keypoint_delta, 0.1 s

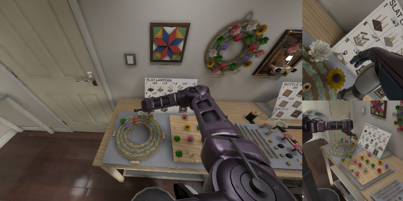R -4 588 481, 13 99 0, 7 -1 100, 61, tips 13 2 105, 20 76 105, 5 76 105, -8 34 53, -18 33 47. Base. Head -26 44. Camera 710, 0 70 72, 100 0 0

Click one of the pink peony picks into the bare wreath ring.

R541482502499499503494501494t500500500i500500500m500500500r500500501l500500501 E500500
